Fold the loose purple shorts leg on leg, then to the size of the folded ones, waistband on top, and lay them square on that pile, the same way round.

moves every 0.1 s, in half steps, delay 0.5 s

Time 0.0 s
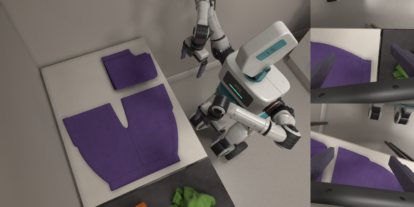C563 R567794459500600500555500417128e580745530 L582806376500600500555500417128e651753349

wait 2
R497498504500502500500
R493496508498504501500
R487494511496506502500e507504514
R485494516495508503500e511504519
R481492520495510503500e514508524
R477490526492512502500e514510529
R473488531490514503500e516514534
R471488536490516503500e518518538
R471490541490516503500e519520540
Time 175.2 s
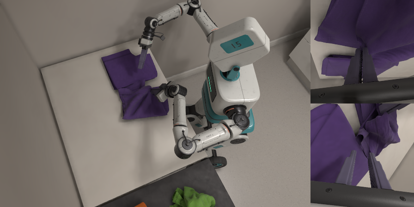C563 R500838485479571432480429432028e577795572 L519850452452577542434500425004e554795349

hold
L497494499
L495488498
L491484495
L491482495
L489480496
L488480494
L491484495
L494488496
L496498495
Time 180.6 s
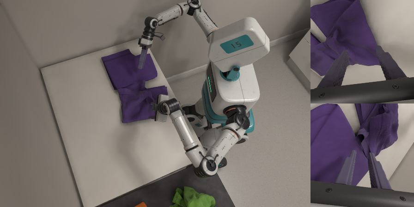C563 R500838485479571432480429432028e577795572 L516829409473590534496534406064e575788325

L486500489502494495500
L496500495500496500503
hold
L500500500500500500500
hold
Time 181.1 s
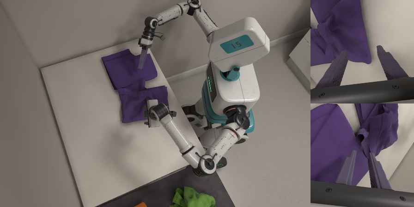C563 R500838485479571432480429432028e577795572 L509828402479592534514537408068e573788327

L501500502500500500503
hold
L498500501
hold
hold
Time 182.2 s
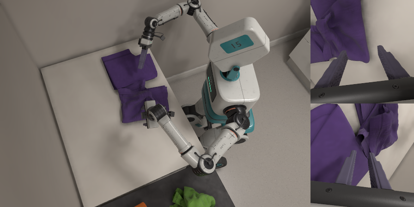C563 R500838485479571432480429432028e577795572 L508828401480592534516538409071e572788327

R535512461500518500504
R535514457500520500500
R533516453500522500505
R529516450500522500500e481478489
R525516450500520500504e467480478
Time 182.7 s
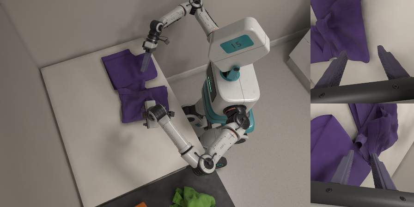C563 R506840479472571435472429435040e581796574 L508828401480592534516538409071e572788327

R520516448499520498500e456486472
R515518448499520498503e448486465 L500500500
R511516453500518500500e446484457
R508512456500514500500
R504510463498512501500
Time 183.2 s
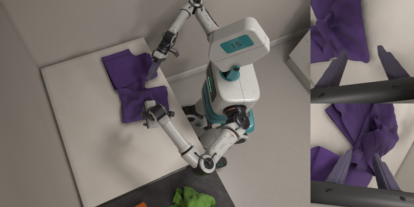C563 R514844468461571441462429440049e579793572 L508828401480592534516538409071e572788327

R501508471498510501500
R501504484
R502502495499502498503
hold
R500500500500500500500
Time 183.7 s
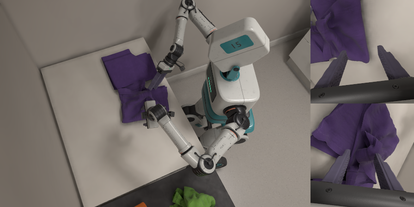C563 R518848454452571448453430447056e565789562 L508828401480592534516538409071e572788327

hold
hold
hold
hold
R499500498499500503500
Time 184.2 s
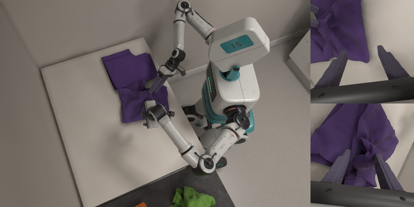C563 R519849450450571450450429450056e560789558 L508828401480592534516538409071e572788327

R500500496495502504497
R498500492494504505500
R497500488493504508500
R494500487492504511500
R489500487491504509500
R488500488491504509500
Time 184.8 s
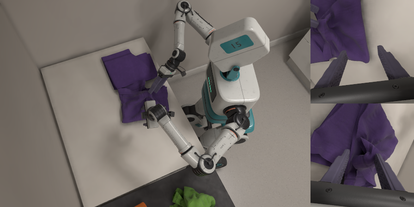C563 R519849450448569449451428452059e560790558 L508828401480592534516538409071e572788327

R485500487493504508500
R484502485495502504500
R481504487497502504500
R481502487
R484502490
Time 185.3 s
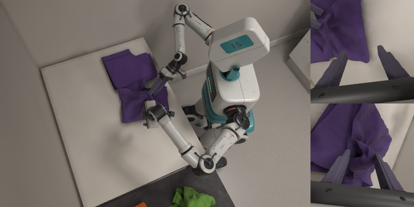C563 R517849447442561447455421458056e558794557 L508828401480592534516538409071e572788327

R489500496
R494498505500500500497
R494498510
R493500512500500500496
R492500515e512492516
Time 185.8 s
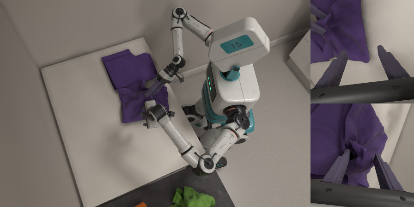C563 R512850443438557446457418462056e555798553 L508828401480592534516538409071e572788327

R491498518
R491498518500500500495
R491498518500500500491
R493498517
R493498514500500500496
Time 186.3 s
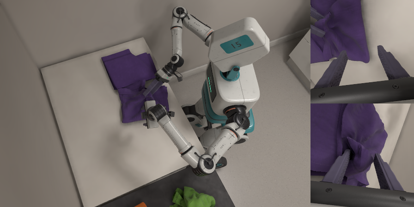C563 R510850445438557446457418462052e556798555 L508828401480592534516538409071e572788327

R494498512500500500497
R495500509
R498500505
hold
hold
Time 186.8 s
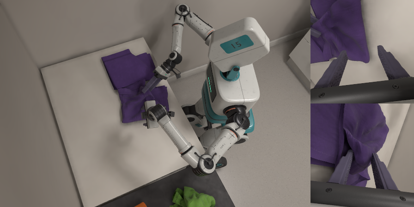C563 R508849450438557446457418462039e561797560 L508828401480592534516538409071e572788327

R500500500
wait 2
R500502504500500500488
R500504509500500500477
R500504509
R500504509500500500490
R502506508500500500490
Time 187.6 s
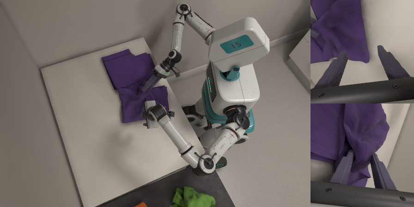C563 R507849451438557446457418462040e562797561 L508828401480592534516538409071e572788327

R503506507500500500491
R503506505500500500490
R502504504500500500490
R503502501500500500490
R502500499500500500495
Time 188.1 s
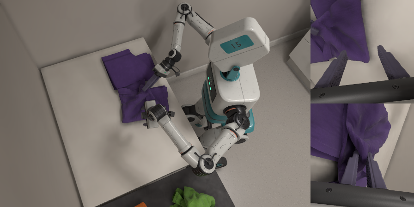C563 R507850454438557446457418462029e564798563 L508828401480592534516538409071e572788327

hold
R500500500500500500490
R498500501500500500495
hold
R500500500
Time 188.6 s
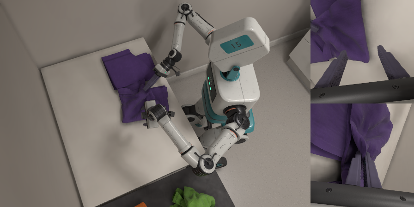C563 R508851454438557446457418462020e565798563 L508828401480592534516538409071e572788327

hold
hold
hold
R499496503
R497492508
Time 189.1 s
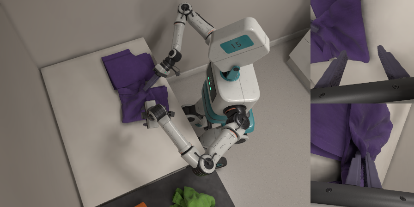C563 R508851454438557446457418462004e565798563 L508828401480592534516538409071e572788327

R496488511500502500500
R497488512
R495488513500504500500
R494488516
R495490518500504500500
R495494518e513492509
R493498519500504500500e513492509
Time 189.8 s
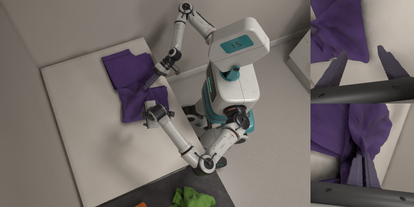C563 R507849456438557446457418462004e566797565 L508828401480592534516538409071e572788327

R494502520
R494506520500504500500
R496506520
R495508518500504500500
R496510515
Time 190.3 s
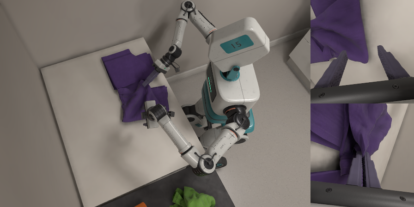C563 R506846461436557448456418464004e570796567 L508828401480592534516538409071e572789327

R495510513
R498508510502502499500
R501504506
R501502502
hold
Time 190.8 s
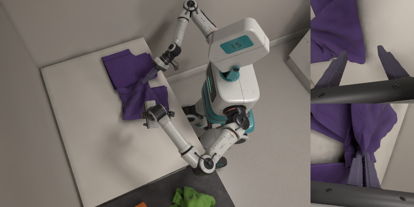C563 R504848466435557450455418465004e573798570 L508828401480592534516538409071e572789327

hold
hold
hold
R499502498
R500504496
R499508494
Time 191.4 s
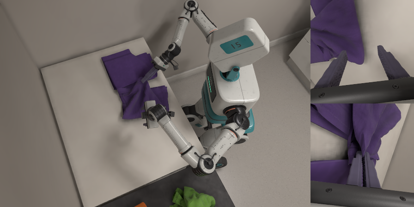C563 R504850468434557451454418465004e574798570 L508828401480592534516538409071e572789327

R498510492
R497508495
R497506495498500501510
R497502495498500501509
R496498495500500500500
hold
R501498502
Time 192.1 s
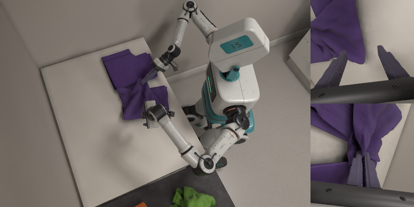C563 R504852466434557451454418465004e572799569 L508828401480592534516538409071e572789327

R513498509
R525498515501500497503
R531498518503500496500
R534496519505500496506
R526494512505500493500
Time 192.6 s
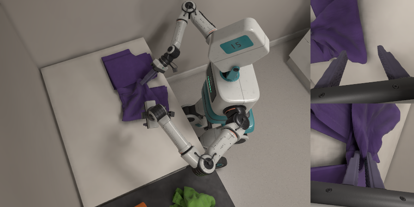C563 R503852465434557451454418466013e571799568 L508828401480592534516538409071e572789327

R514492502506500490509
R509488491508502489500
R511482486508502489504e472464478
R514476482507502488500
R516474481509502487500
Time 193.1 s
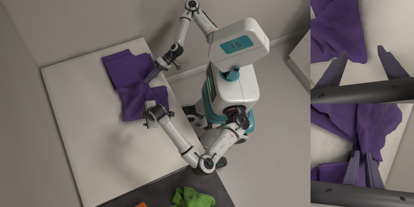C563 R510851469436560452452420464019e577798572 L508828401480592534516538409071e572789327

R516474479510500489500
R516472477507500492504
R511476481505502493500
R508480485504502494500
R505488491
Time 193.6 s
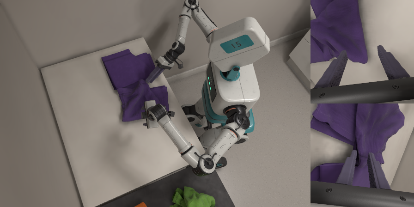C563 R514846466442570458443428459026e570789566 L508828401480592534516538409071e572788327

hold
R500500500
hold
hold
R499500498500498500500 L501500497 B500500498
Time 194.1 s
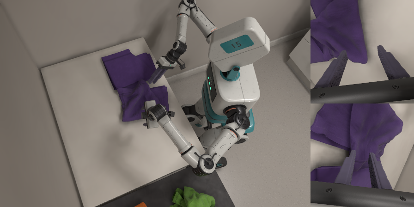C563 R517840461447576463438435456030e565782560 L508828401480592534516538409071e572788327

R499500494 L503500492500498500500 B500500494
R498500492500498500500 L505500491 B500500489
R499500489500498500500 L504500489500498500500 B500500486
R500500487500496500500 L504500485500496500500 B500500483
R498500481500494500500 L506500480500496500500 B500500481
R496500478500494500500 L508500476500494500500 B500500480
R495502476500494500500e486492485 L509500473500494500500 B500500480
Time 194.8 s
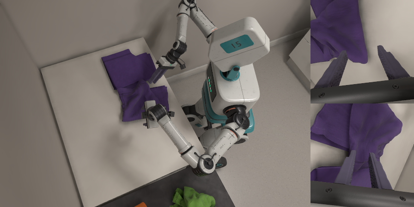C563 R517840461447576463438435456030e566782560 L508828401480592534516538409071e572788327

R496500473500494500500e484490481 L510500471500494500500 B500500481
R496500473500494500500e484490481 L510500471500492500500 B500500483
R496500473500492500500e484498485 L510500471500492500500 B500500485
R497500475500492500500e486496485 L509500473500494500500 B500500489
R497500479e487496486 L508500479499496498500 B500500493
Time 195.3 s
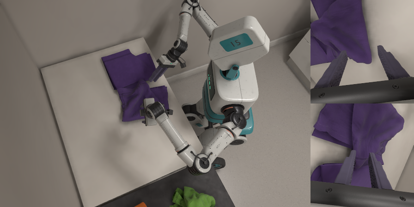C563 R518840465446576464437435457030e571782562 L506828405481592535514538408071e567789328

R497500484500496500500 L507500481499496498500
R498500486500496500500 L506500484500496500500
R499500489 L503498488
R499500494500498500500 L503500492
R499500498 L501500497
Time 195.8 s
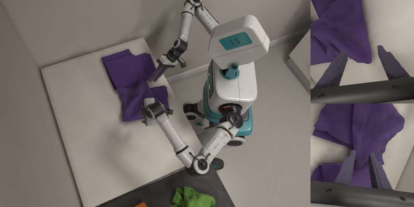C563 R518840464446576464437435457030e574780561 L507828405480592535514538408071e566791327

hold
hold
hold
R500502500 L500502500
Re497496499 Le501496497
